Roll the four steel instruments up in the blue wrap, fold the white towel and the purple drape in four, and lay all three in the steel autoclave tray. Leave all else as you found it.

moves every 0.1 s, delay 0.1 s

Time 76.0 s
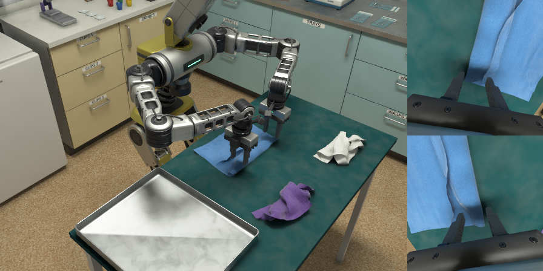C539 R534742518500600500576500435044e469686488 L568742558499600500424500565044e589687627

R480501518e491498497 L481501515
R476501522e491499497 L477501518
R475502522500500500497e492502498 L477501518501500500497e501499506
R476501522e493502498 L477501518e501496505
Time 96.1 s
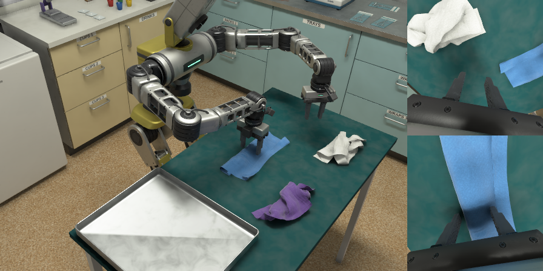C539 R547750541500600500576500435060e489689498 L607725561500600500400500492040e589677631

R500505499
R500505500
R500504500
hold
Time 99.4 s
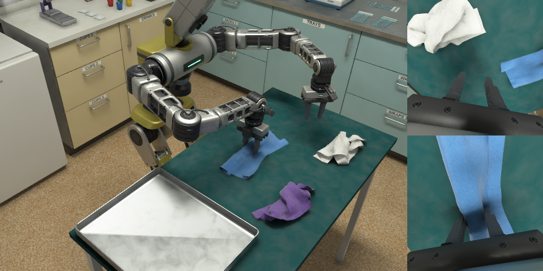C539 R547749541500600500576500435036e489689498 L607725561500600500400500492040e589677631

R499488500
R499487499500501500500
R499485498500503500500
R498483498500503500500
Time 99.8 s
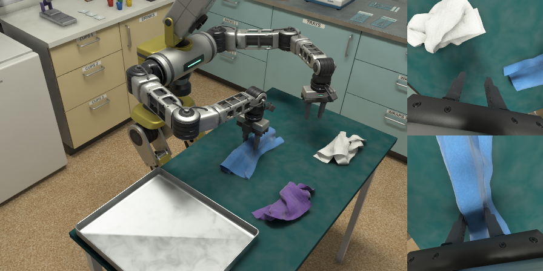C539 R547742540500600500574500433036e488686498 L607725561500600500400500492040e589677631

R497483498500503500500e497489498 Le500500500
R497483497500504500500e497489498
R497483498500504500500e498490499
R498483498500503500500
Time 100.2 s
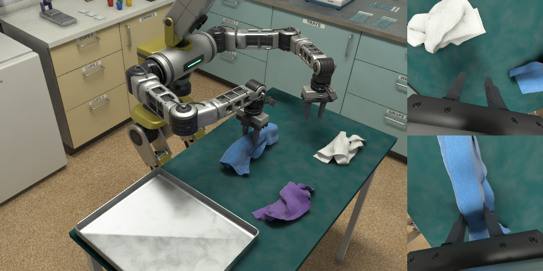C539 R545735539500600500570499429036e487681497 L607725561500600500400500492040e589677631

R498484498500503500500
R499490498
hold
hold
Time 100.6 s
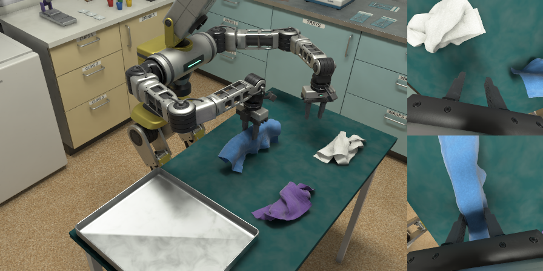C539 R545730539501600500568499427036e486679497 L607725561500600500400500492040e589677631

hold
hold
hold
hold
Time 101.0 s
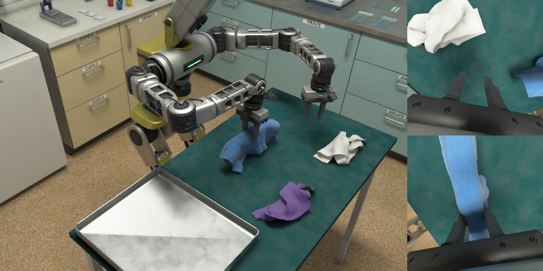C539 R545730539500600500568500427036e486679497 L607725561500600500400500492040e589677631

hold
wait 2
R498498499500506500500
R496496497500513500500
R495495496500515500500
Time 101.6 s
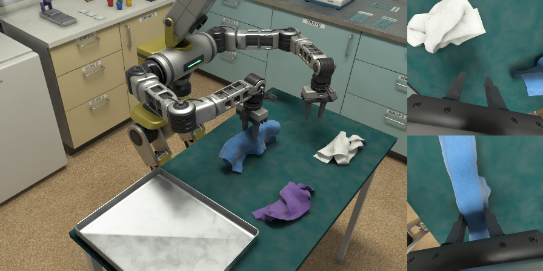C539 R544730538500600500561500421036e485679496 L607725561500600500400500492040e589677631

R495495497501514500500
R495496497500514501500
R495496497500515501500
R495496497500515500500
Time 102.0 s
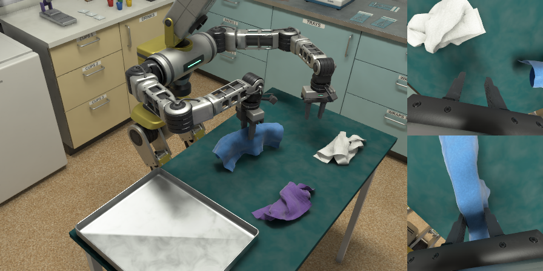C539 R542728537500600500542500409036e483678495 L607725561500600500400500492040e589677631

R495495497500514500500
R495496497500514500500
R495496497500515500500e494494497
R495496497500515500500
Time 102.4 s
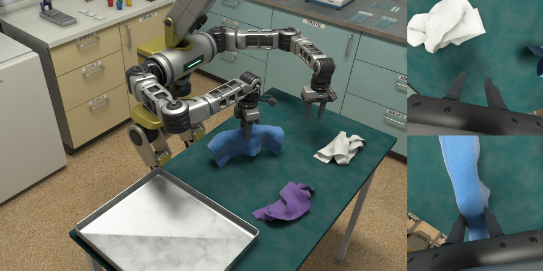C539 R539726535500600500520500402036e481677494 L607725561500600500400500492040e589677631

R495497497500514500500
R496498497500514500500
R496499497500514500500
R496500497500514501500
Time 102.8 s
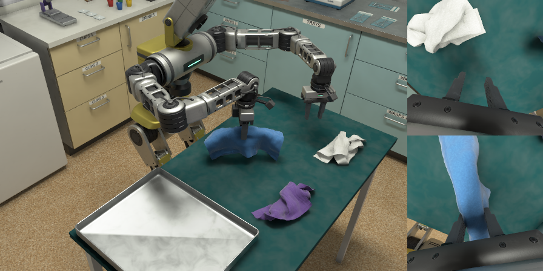C539 R538726534500600500501500400036e479676493 L607725561500600500400500492040e589677631

R496500497500514501500
R496500497500515500500
R496500497500515500500
R496500497500514500500
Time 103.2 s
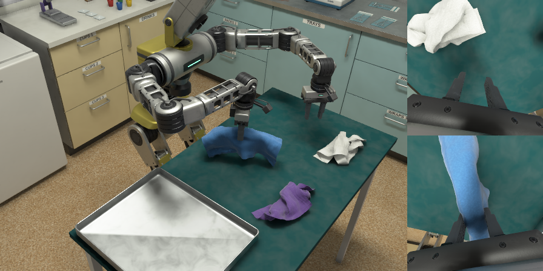C539 R536726533500600500475500403036e477676492 L607725561500600500400500492040e589677631

R496500497500514500500
R496500497500514500500
R496501497500514500500
R496501497500514500500e496496499
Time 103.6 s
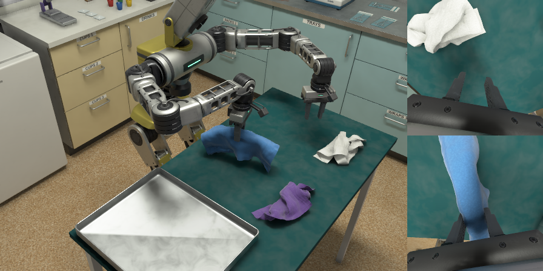C539 R534726531500600501455500411036e475676491 L607725561500600500400500492040e589677631

R496500497500514500500
R496500496500514500500
R495502496500514500500
R494505495500509500500
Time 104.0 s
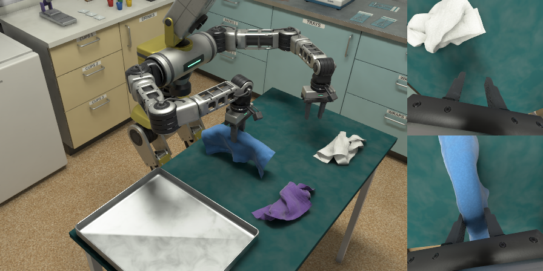C539 R532727530500600501436500423036e472675490 L607725561500600500400500492040e589677631

R494506494
R493507492
R493507491
R493508491
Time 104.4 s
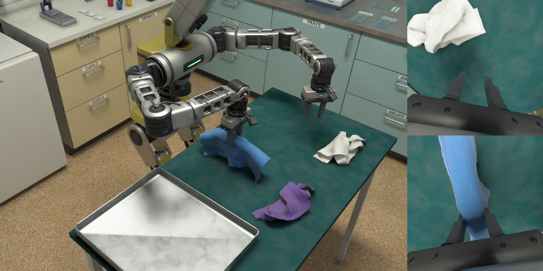C539 R529730527500600501435501424034e469677488 L607725561500600500400500492040e589677631

R492509492500500500497
R492509492
R493508492500500500497
R495505495
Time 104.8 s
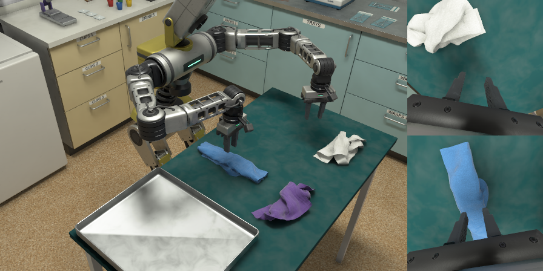C539 R526734523500600501435501424028e463680486 L607725561500600500400500492040e589677631

R498502498500500500497
hold
R500500500500500500497
hold
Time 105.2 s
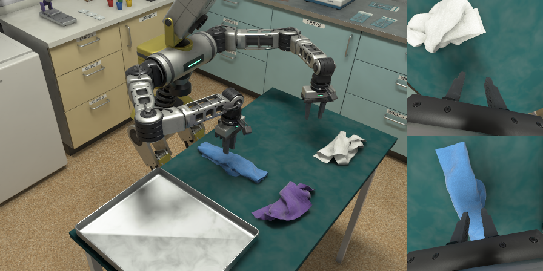C539 R525734522500600501435501424022e462680486 L607725561500600500400500492040e589677631

R500500500500500500497
hold
R500500500500500500497
hold
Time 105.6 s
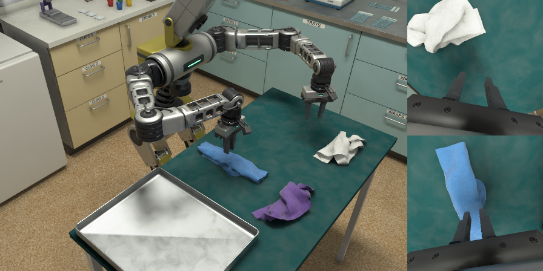C539 R525734522500600501435501424016e462680486 L607725561500600500400500492040e589677631

R500500500500500500497
hold
R500500500500500500497
hold
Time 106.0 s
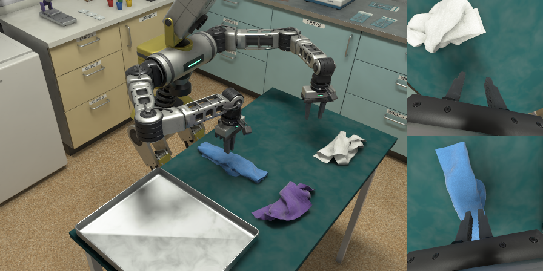C539 R525734522500600501435501424010e462680486 L607725561500600500400500492040e589677631

R500500500500500500497
hold
R500500501500500500536
R502502504
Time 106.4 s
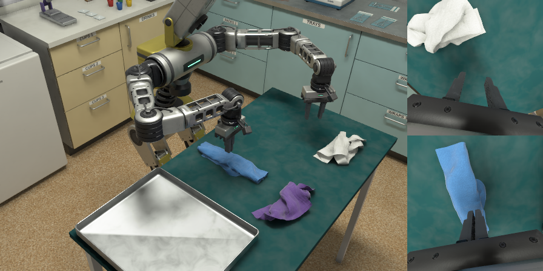C539 R525734522500600501435501424003e462680486 L607725561500600500400500492040e589677631

R505505507500500500538
R506507509
R506507509499500500514
R507507509
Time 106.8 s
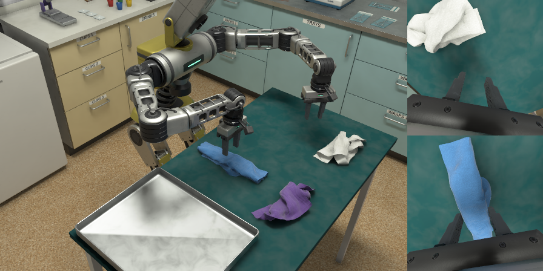C539 R527737526500600500435500424066e466681487 L607725561500600500400500492040e589677631

R506507509
R504509507
R503510504
R503511502
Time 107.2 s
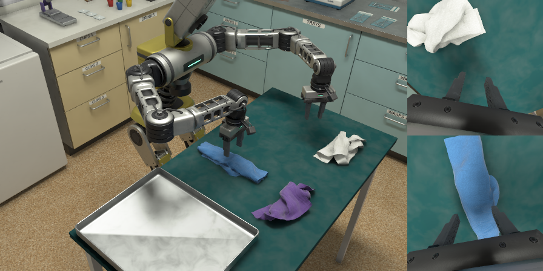C539 R530741529500600500435500424066e470683488 L607725561500600500400500492040e589677631

R502510502
R501507502
hold
hold
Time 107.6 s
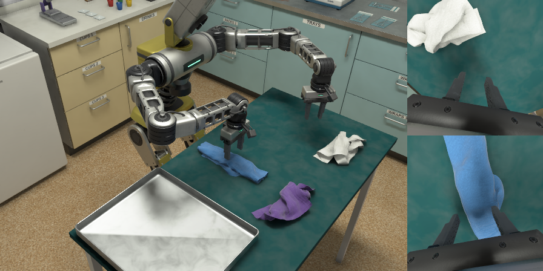C539 R530744530500600500435500424066e471685489 L607725561500600500400500492040e589677631

hold
R500500500
R500502499
R500504499
R500504500
R500504500
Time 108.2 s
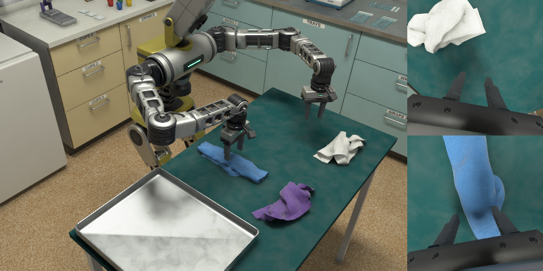C539 R530745529500600500435500424066e471685489 L607725561500600500400500492040e589677631

R500504500500499500500
R500505500
R500505500
R500504500
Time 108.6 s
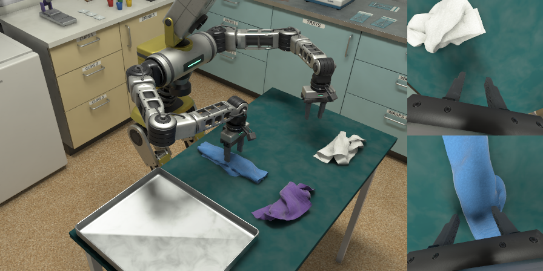C539 R530747529500600500435500424066e471686489 L607725561500600500400500492040e589677631

R500504500
R500504500
R501504500
R501504500
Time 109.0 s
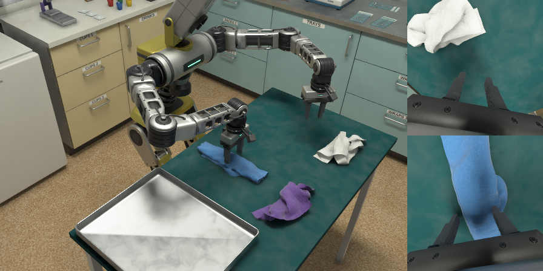C539 R530749529500600500435500424066e471687489 L607725561500600500400500492040e589677631

R500504500
R500504500500500500503
R500505500
R500500500
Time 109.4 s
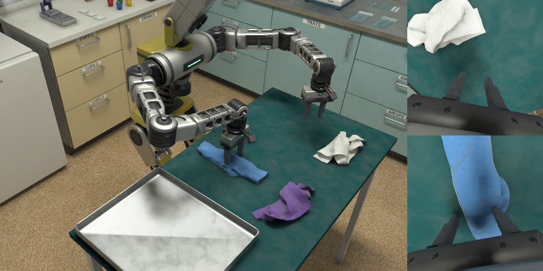C539 R531750529500600500435500424069e471688489 L607725561500600500400500492040e589677631

hold
hold
hold
hold
hold
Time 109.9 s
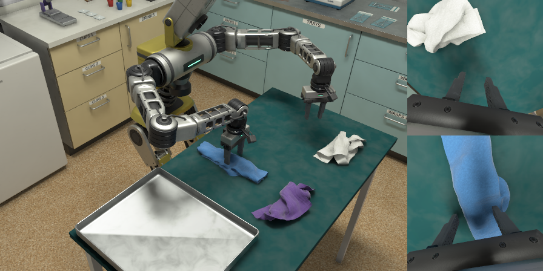C539 R530750529500600500435500424069e471688489 L607725561500600500400500492040e589677631

R499496498500500500497
R498491496
R498490495501500500497
R498491494
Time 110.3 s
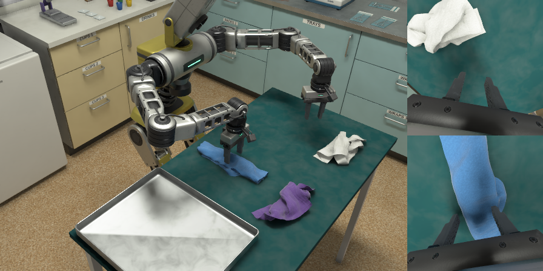C539 R530747528500600500435500424064e470686488 L607725561500600500400500492040e589677631

R497493491500501500497
R496494489
R495496488500500500497
R495497487
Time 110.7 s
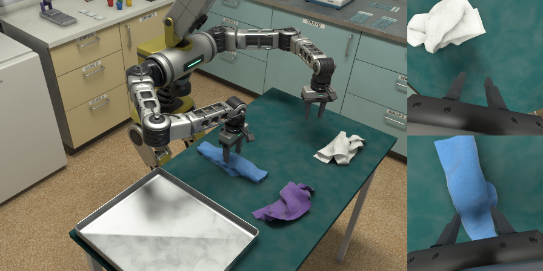C539 R528744523500600500435500424058e466685487 L607725561500600500400500492040e589677631

R495498487500500500497
R495499488
R495501489500500500497
R496503490
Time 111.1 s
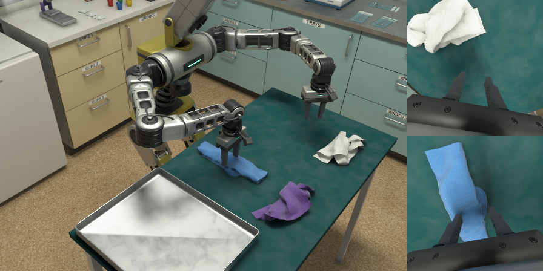C539 R526744518500600501435501424052e461685486 L607725561500600500400500492040e589677631

R496504492500500500497
R496505493
R497506494500500500497
R498507494
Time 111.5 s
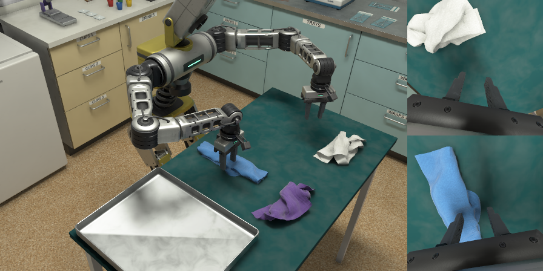C539 R524746515500600501435501424046e458686485 L607725561500600500400500492040e589677631

R498508496500500500497
R498508498
R499505499500500500497
R500502500
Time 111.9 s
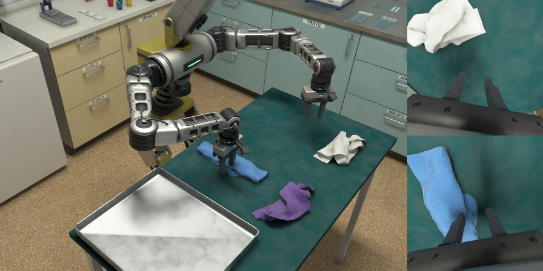C539 R523749514500600501435501424040e457687485 L607725561500600500400500492040e589677631

R500501500499500500497
hold
R500500500500500500497
hold
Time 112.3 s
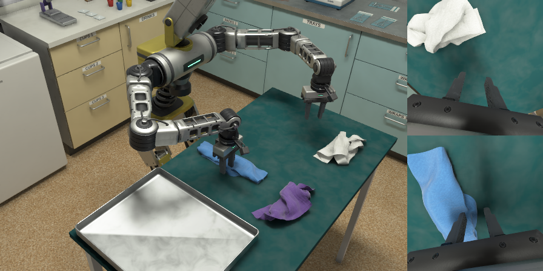C539 R523749514500600500435500424034e457688485 L607725561500600500400500492040e589677631

R500500500500500500497
hold
R500500500500500500497
hold
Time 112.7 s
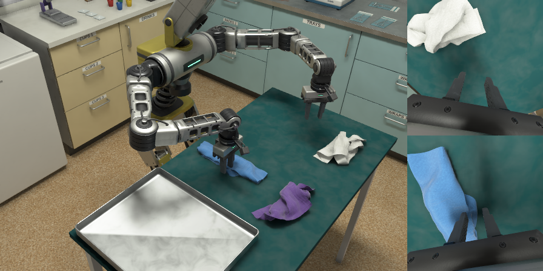C539 R523749514500600500435500424028e457688485 L607725561500600500400500492040e589677631

R501500500500500500497
hold
R500500500500500500497
hold
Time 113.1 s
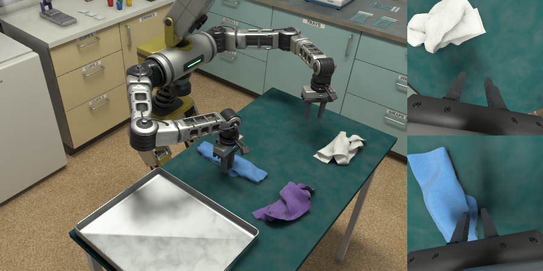C539 R523749514500600500435500424022e457688485 L607725561500600500400500492040e589677631

R500500500500500500497
hold
R500500500500500500497
hold
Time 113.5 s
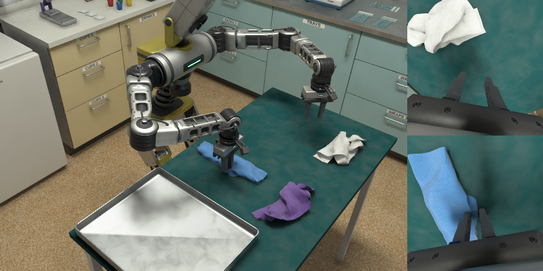C539 R523749514500600500435500424016e457688485 L607725561500600500400500492040e589677631

R500500500500500500497
hold
R500500500500500500497
hold
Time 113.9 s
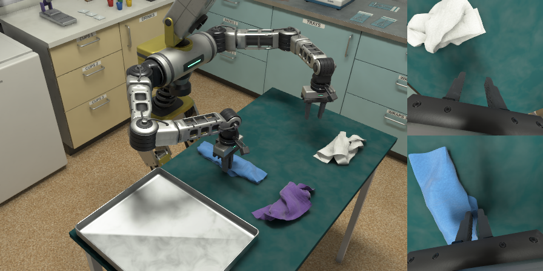C539 R523749514500600500435500424009e457688485 L607725561500600500400500492040e589677631

R500500500500500500497
hold
R500500500500500500497
hold
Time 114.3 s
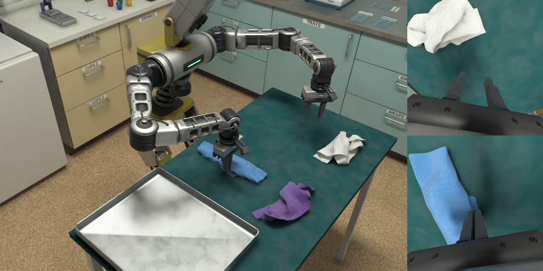C539 R523749514500600500435500424000e457688485 L607725561500600500400500492040e589677631

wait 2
R500500499
R501500498
R501500497
R501500497
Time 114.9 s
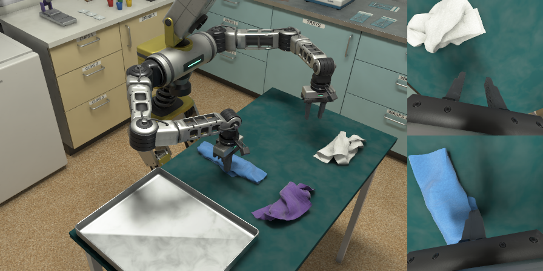C539 R524749513500600500435500424000e457688485 L607725561500600500400500492040e589677631

R501500498
R501502499
R501505500
R500506500
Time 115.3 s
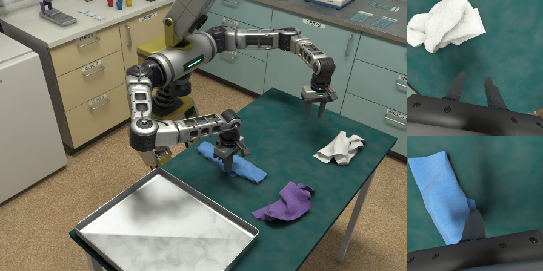C539 R524750512500600500435500424000e457688485 L607725561500600500400500492040e589677631

R500506500
R500505500
hold
hold
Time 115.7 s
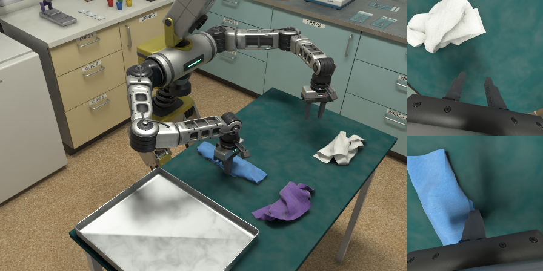C539 R524752512500600500435500424000e458689485 L607725561500600500400500492040e589677631

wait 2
R500501500
hold
R500501500
R499502499
